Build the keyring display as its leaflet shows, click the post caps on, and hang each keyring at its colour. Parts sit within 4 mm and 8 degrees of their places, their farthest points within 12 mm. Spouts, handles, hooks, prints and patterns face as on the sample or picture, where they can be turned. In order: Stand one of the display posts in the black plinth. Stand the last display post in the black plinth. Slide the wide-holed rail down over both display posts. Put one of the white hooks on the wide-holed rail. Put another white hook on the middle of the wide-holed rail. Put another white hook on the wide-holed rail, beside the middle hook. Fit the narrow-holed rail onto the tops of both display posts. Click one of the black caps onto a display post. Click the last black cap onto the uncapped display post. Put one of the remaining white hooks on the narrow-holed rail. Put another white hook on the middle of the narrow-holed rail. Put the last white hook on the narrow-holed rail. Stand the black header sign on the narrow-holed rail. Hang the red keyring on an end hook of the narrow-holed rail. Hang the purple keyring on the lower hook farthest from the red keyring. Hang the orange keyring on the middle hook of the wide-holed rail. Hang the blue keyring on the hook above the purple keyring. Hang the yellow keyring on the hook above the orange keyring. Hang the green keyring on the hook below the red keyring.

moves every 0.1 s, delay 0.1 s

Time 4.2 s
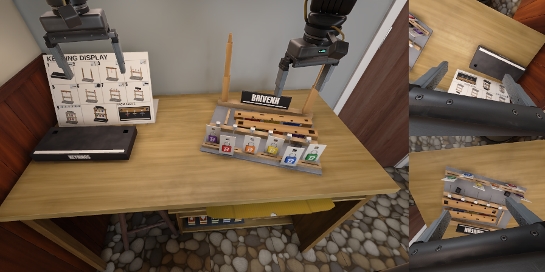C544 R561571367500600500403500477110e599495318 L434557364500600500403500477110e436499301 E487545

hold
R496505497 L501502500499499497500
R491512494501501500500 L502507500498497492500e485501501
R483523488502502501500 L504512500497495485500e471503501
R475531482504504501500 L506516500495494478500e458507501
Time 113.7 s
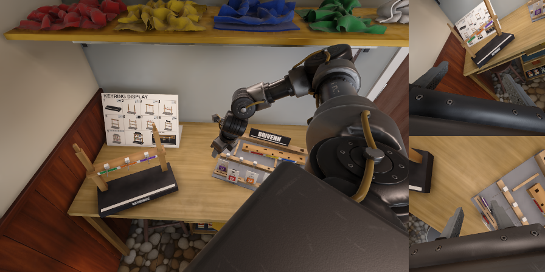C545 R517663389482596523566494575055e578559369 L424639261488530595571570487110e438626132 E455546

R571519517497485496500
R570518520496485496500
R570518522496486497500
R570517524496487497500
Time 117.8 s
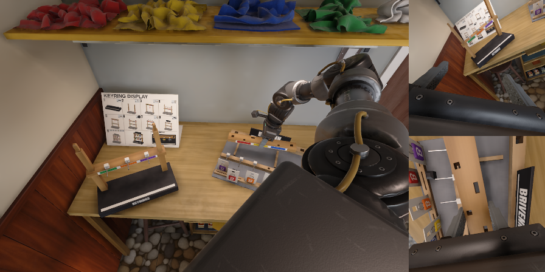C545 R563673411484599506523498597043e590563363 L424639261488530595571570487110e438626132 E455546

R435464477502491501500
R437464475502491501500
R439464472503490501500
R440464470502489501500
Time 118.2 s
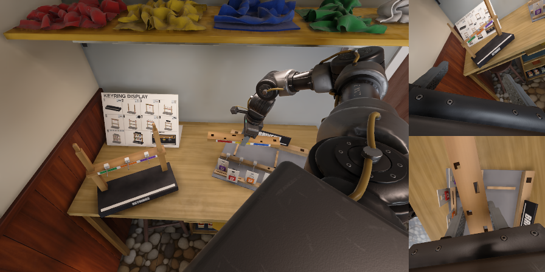C545 R538659402482598507511494599043e591558363 L424639261488530595571570487110e438626132 E455546

R440464469501489500500
R439465469501489500500e472488516
R438465470501489500500
R438466471500489500500
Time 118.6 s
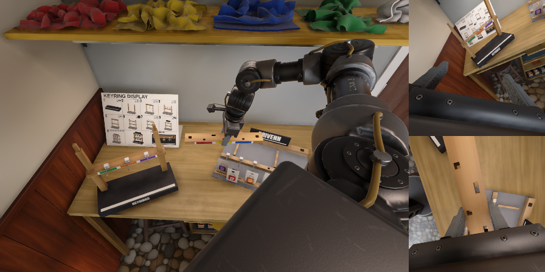C545 R515645390481598507496492600043e584554367 L424639261488530595571570487110e438626132 E455546

R437467472499488500500
R436468474498488500500e444482516
R435469477498489500500e441480514
R433470481498490500500e436479510
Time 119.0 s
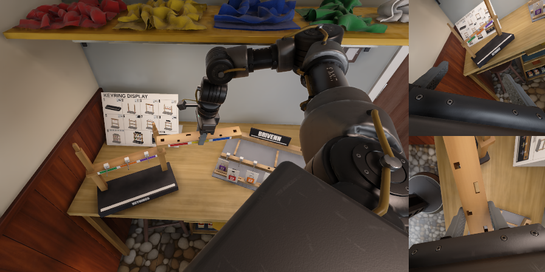C545 R491632380480598503481493598043e566548374 L424638261488530595571570487110e438626132 E455546

R430473485497490500500e433481506
R429476489497490500500
R428478494497491500500
R427479497498492500500
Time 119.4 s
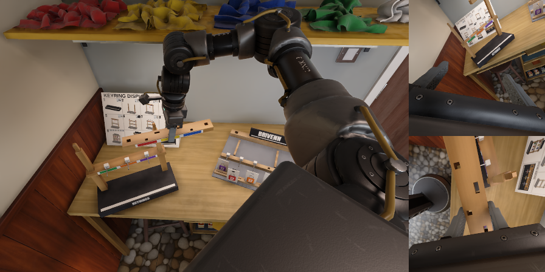C545 R465623374481598497468497595043e541541376 L424639261488530595571569487110e438626132 E455546

R427482500498494500500
R428485502498496501500
R431491505
R439498506500499501500
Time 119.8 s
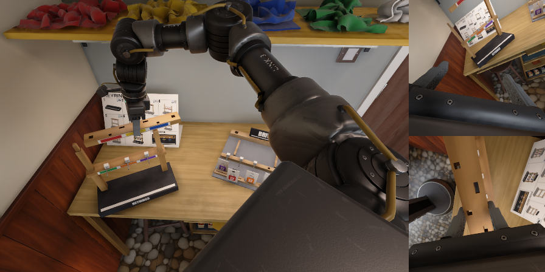C545 R437616374481598492461500592043e513537371 L424639261487530595571569487110e438626132 E455546

R455507506
R472513505
R488514504
R498511502
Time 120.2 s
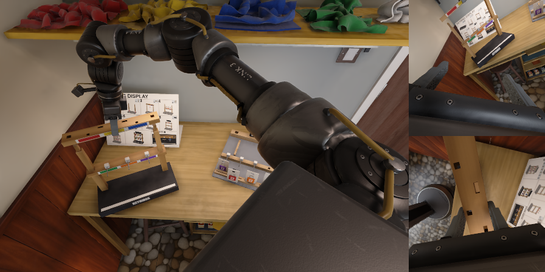C545 R421619376481598492460500592043e493539362 L424639261488530595571569487110e439626132 E455546

R502506501
hold
hold
hold
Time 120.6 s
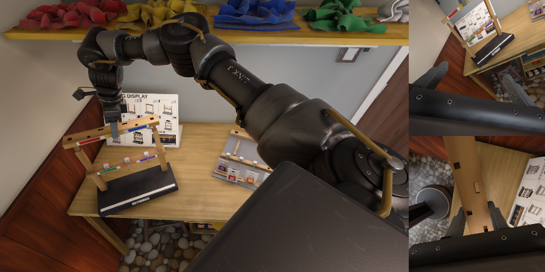C545 R420621376481598492460500592043e491541361 L424638261488530595571570487110e438626132 E455546

R500501500
R501503501
R501505501
R501506501
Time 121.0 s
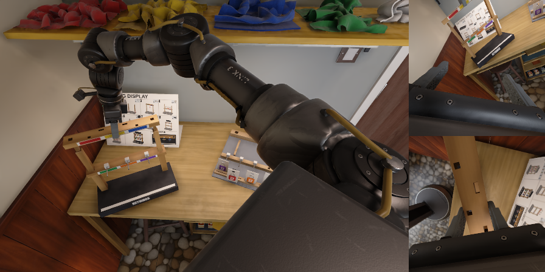C545 R421622376481598492460500592043e491541361 L424639261488530595571569487110e438626132 E455546

R501506500500500499500
R500506499
R500506499
R500506500
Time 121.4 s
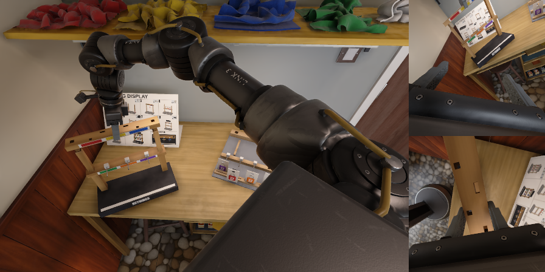C545 R421625376482598492461500592043e490543361 L424639261488530595571569487110e438626132 E455546

R501506500
R501506500
R500506499
R500506499
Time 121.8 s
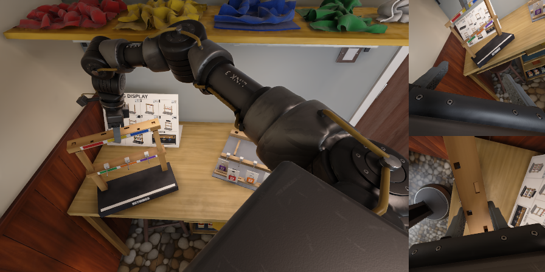C545 R421627376482598492461500592043e490544361 L424638261488530595571569487110e438626132 E455546

R500506499
R500506500
R500506500
R500506500
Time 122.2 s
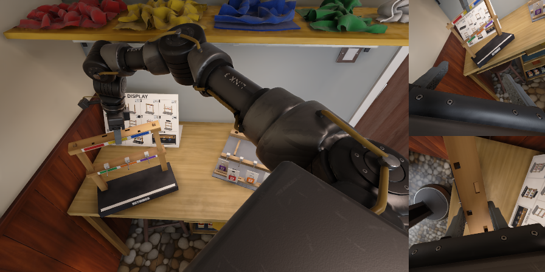C545 R421630376482598492460500592043e490546361 L424639261488530595571569487110e438626132 E455546

R500504500
hold
hold
R501502500500500500514
hold
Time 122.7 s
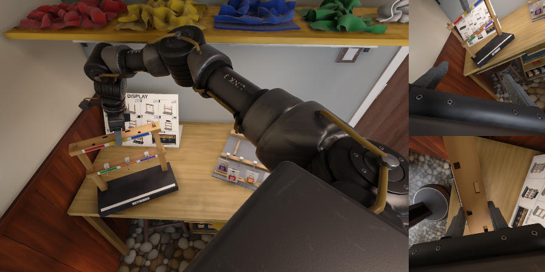C545 R421631377481598492460500592043e489547361 L424639261488530595571570487110e438626132 E455546

hold
R500501500
hold
hold
R501494500
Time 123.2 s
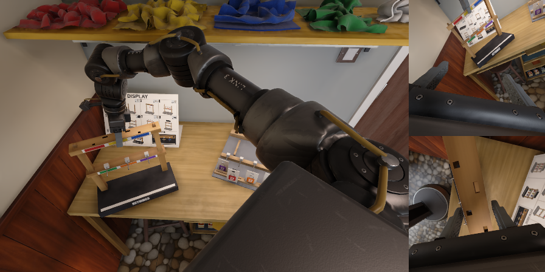C545 R421632376481598492460500592057e490547361 L424639261488530595571569487110e438626132 E455546

R503484501
R507473502500501500500
R512467502500503500500
R525469501500507499500
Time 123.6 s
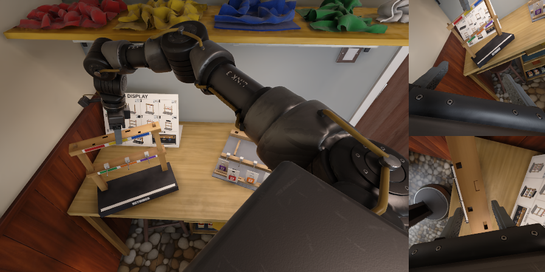C545 R422626377481598492461500592057e492544362 L424639261488530595571569487110e438626132 E455546

R542475500500511498500
R558486499500516498500
R567496499500520498500e567490523
R572504497499523498500e570493519
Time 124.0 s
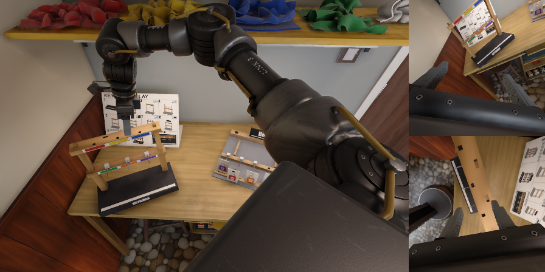C545 R436617377482598495473500596057e508538369 L424639261488530595571569487110e438626132 E455546

R573509496499525498500e568498514
R572513495498527498475
R571516495498529498500
R571519496497530497500
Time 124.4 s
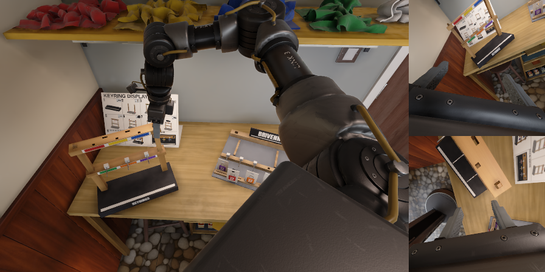C545 R463619376483599500506501600057e533537375 L424639261488530595571569487110e438626132 E455546

R571522497496531497500
R570524497495532497500
R570526497494533496500
R568528497494534496500
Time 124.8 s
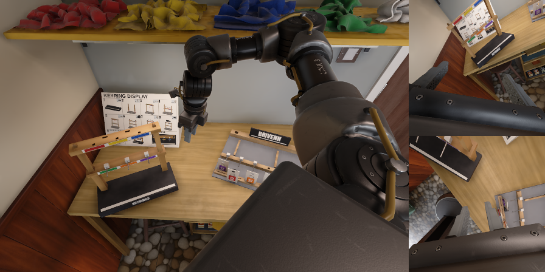C545 R490627375487599502545504589032e557544375 L424639261488530595571569487110e438626132 E455546

R567530498493534496500
R566532498493534496500
R566533499493534496500
R565534500493533496500
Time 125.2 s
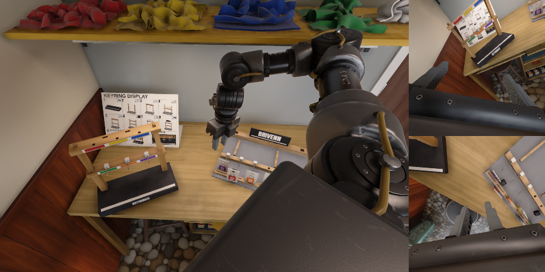C545 R516639374492600498580508560032e578551370 L424639261488530595571569487110e438626132 E455546

R564534501493533496500
R563535501493532496500
R563535501493532497500
R562535502494531497500
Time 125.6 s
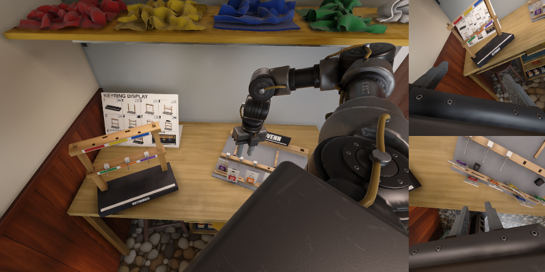C545 R540652374495599491598507519032e594555361 L424639261488530595571569487110e438626132 E455546

R563535502495530497500
R563536503495528498500
R562536503496527499500
R561537504497526499500
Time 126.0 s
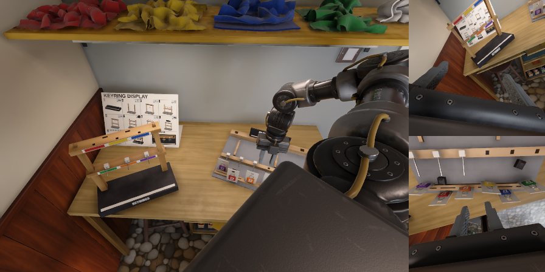C545 R564666375494599485598503479032e603556355 L424639261488530595571569487110e438626132 E455546

R560538503497524499500
R556538503498521500500
R550538502498517500500
R538535501499513500500
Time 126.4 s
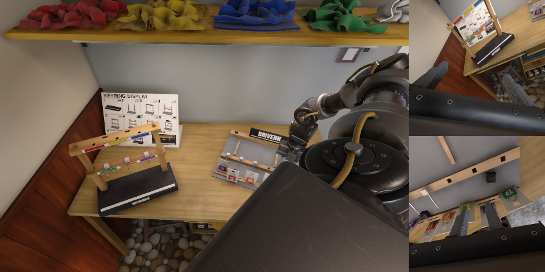C545 R587680377489598483586501449032e603559354 L424639261488530595571570487110e438626132 E455546

R524530500499509500500
R512520499500505500500
R504510499
hold
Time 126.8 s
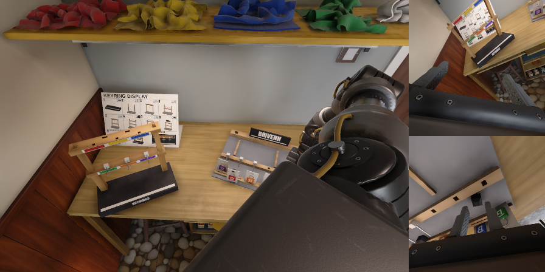C545 R598692377487598483578500437032e598567357 L424639261488530595571569487110e438626132 E455546

hold
hold
R497508499500501500500
R496517497
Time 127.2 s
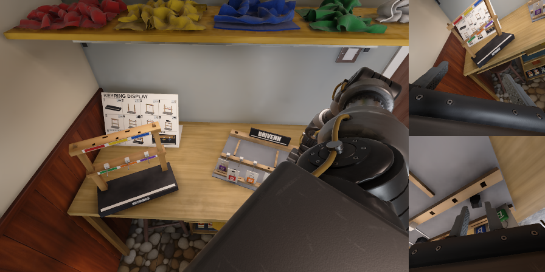C545 R599693377487598484578500437032e598568357 L424639261488530595571570487110e438626132 E455546

R495522496
R497520497
R497513498
R499506499
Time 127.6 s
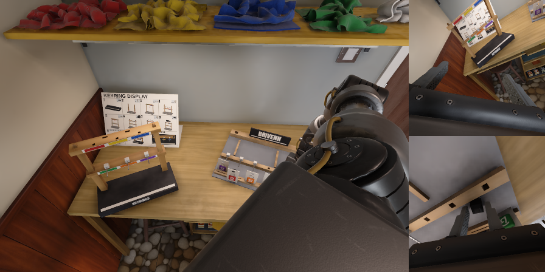C545 R597700376487598483577500436032e594574358 L424639261488530595571569487110e438626132 E455546

hold
R500500500501500500474
hold
R500499500500500500500
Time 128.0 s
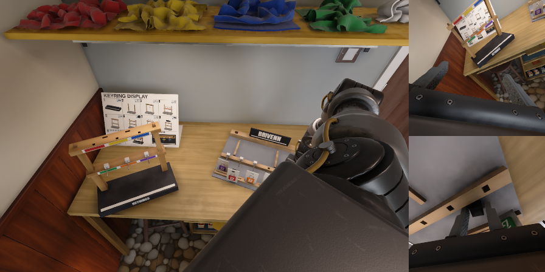C545 R597701376487598484577500436032e594575358 L424639261488530595571570487110e438626132 E455546

hold
hold
R500500500
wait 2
R500489500
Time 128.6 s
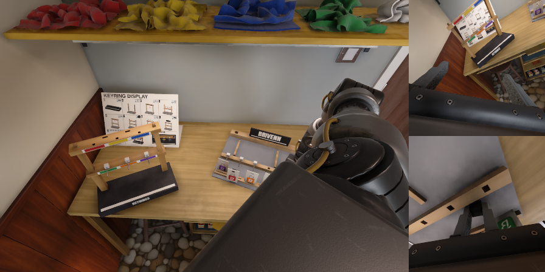C545 R597701376487598484577500436022e594575358 L424639261488530595571569487110e438626132 E455546

R498477500500501500500e516480495
R490463501500505500500
R479456502500509500500
R464452505501514499500
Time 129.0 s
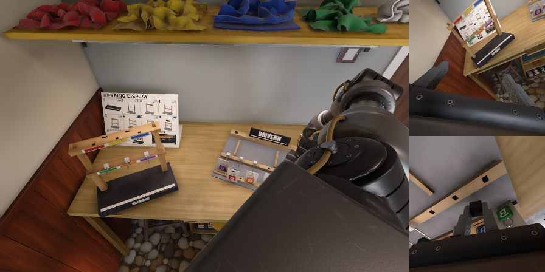C545 R595692376486598485575500433022e598568356 L424639261488530595571570487110e438626132 E455546

R452452507501518499500
R442454508502521498500
R439456508502524498500
R437459509503526498500
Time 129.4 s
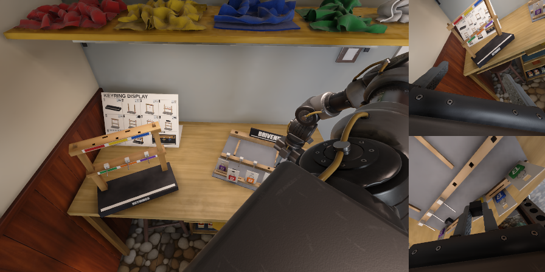C545 R576674378485598491556501417022e606556352 L424639261488530595571570487110e438626132 E455546

R438460509503528498500
R437460509504529498500
R438460508504530499500
R437459508503531500500
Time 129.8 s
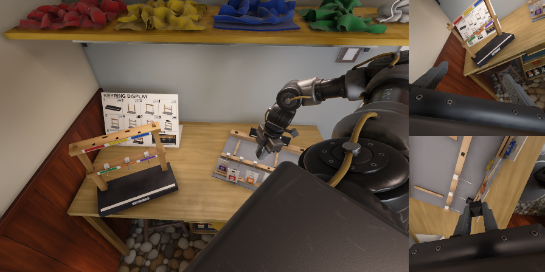C545 R553658382487599501523504403022e605555353 L424638261488530595571570487110e438626132 E455546

R437459508503532501500
R437461507503532502500
R436463507502532502500e453499531
R434465506501532503500
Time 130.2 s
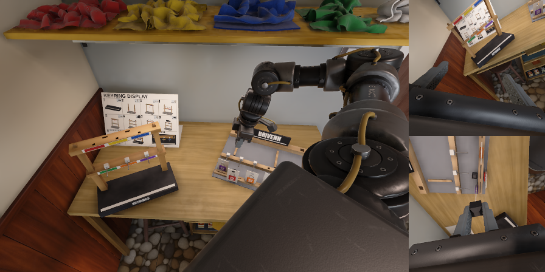C545 R529642384487599511481509402022e595556360 L424638261488530595571570487110e438626132 E455546

R433467506501531503500e439488531
R431470505500530504500e433479527 Le500500500
R431471505499529504500e430467522
R430473505499528504500e428460516
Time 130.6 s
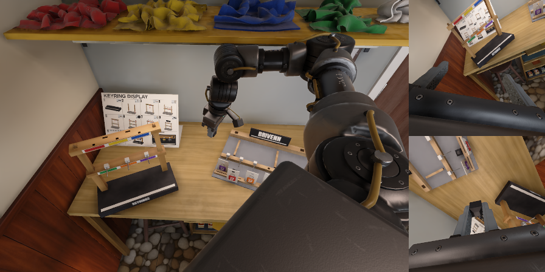C545 R503630386489598517444507417022e573553372 L424639261488530595571570487110e438626132 E455546

R430475505499527504500e426460509
R430477505499525504500e427464502
R429479505498523504500e427470496
R432482505499520503500
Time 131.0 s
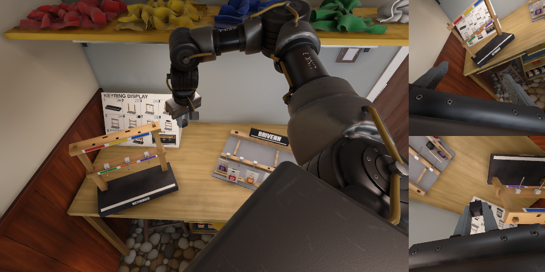C545 R476621388490598519419503442022e544538376 L424639261487530595571569487110e438626132 E455546

R438487504499516502500
R452496503500511501500
R468504502500507501500
R484509502
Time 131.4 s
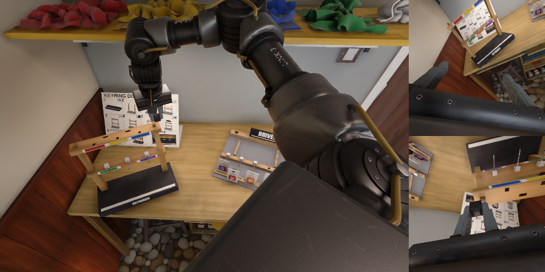C545 R454617390492598519409501459022e520533372 L424639261488530595571569487110e439626132 E455546

R495509501
R501506500500500500500
R501502500
hold
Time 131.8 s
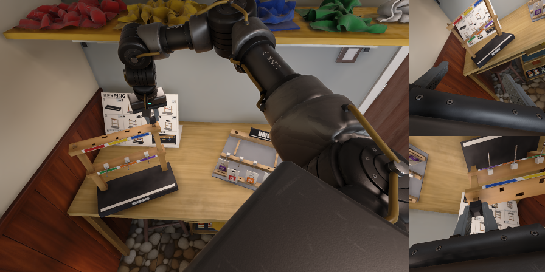C545 R451620390492598519408500460022e515535371 L424638261488530595571570487110e438626132 E455546

hold
hold
R500503500
R501506500
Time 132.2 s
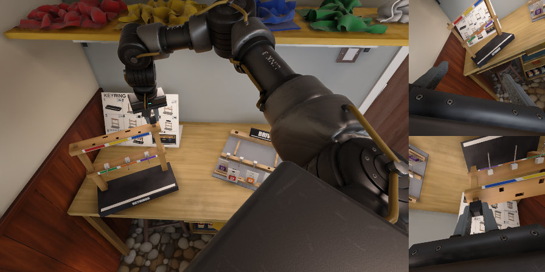C545 R452620390492598519408500460022e515535371 L424639261488530595571569487110e438626132 E455546

R500509500
R500509500
hold
R500502500
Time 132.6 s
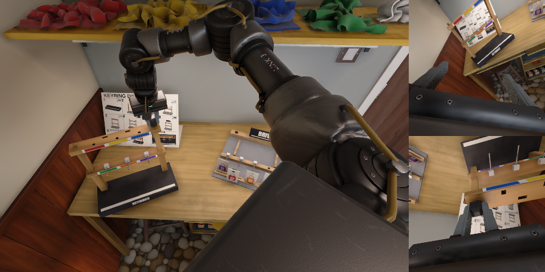C545 R451623390492598519408500460022e514537371 L424639261488530595571569487110e438626132 E455546

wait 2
R500506500
R500511501
R500515501
R500515501
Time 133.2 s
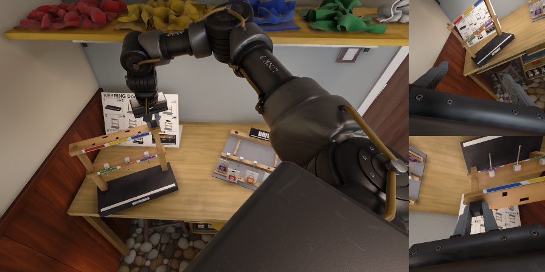C545 R451625390492598519408500460022e514539372 L424639261488530595571570487110e438626132 E455546

R500515501
hold
hold
hold
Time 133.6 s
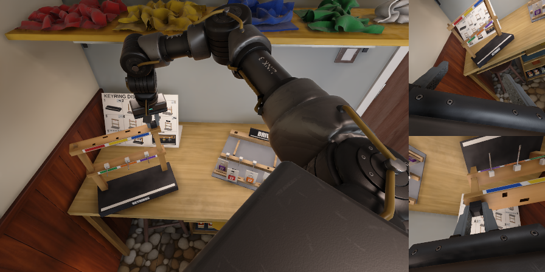C545 R451625391492598520408500460022e513539373 L423639262488530595571570488110e437626134 E455546

R501509502
R501504501499501500515e501498500
R501503501
hold
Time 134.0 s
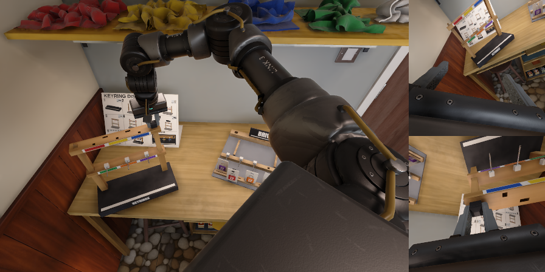C545 R451625390492598520408500461022e514539372 L424639262488530595571570487110e438626133 E455546

R500499499
R500497498
R501488497
R502479496
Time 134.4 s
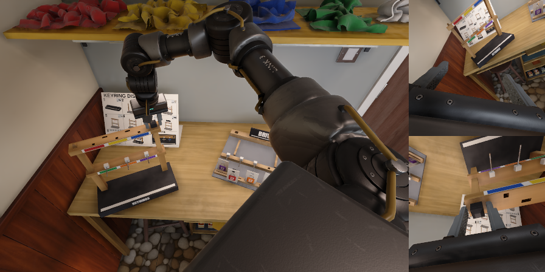C545 R451625390492598519408500461037e514538372 L424638261488530595571570487110e438626132 E455546

R505474497
R510477498500499501500
R523491502501498501500
R534506506501497502500
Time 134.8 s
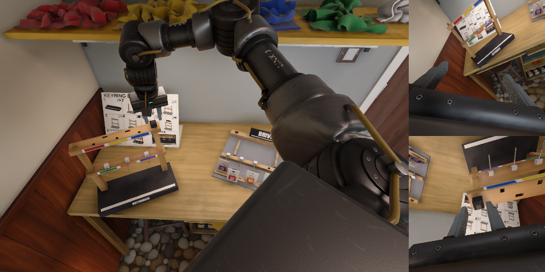C545 R453617389492598519408500461037e517534372 L424638261488530595571569487110e438626132 E455546

R543522509502495504500e552513511
R546531511502493505500e556517509
R546539508502494505500
R542543504501496504500
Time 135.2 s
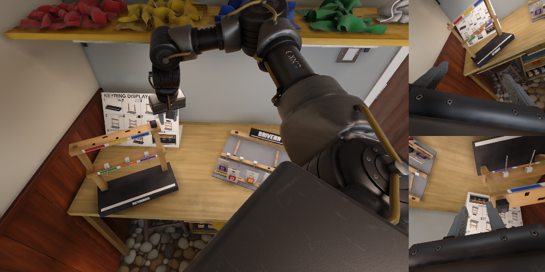C545 R468623392486597521411497455037e535537375 L424639261488530595571569487110e438626132 E455546

R536548498499501501500
R529552494497506498500
R519556491494512496500
R510559490493515494500e478528501
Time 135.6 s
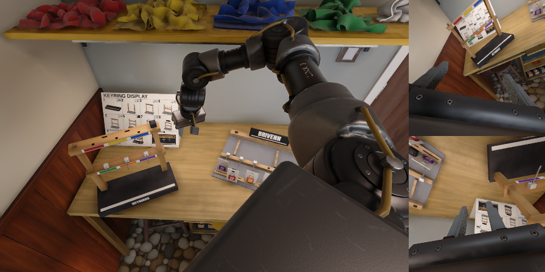C545 R482641392484597520411495455037e548548377 L424638261488530595571570487110e437626132 E455546

R499559489493516494500e465528500
R490554491495513494500e462534497
R487542493497509496500e471536495
R488529495498505498500
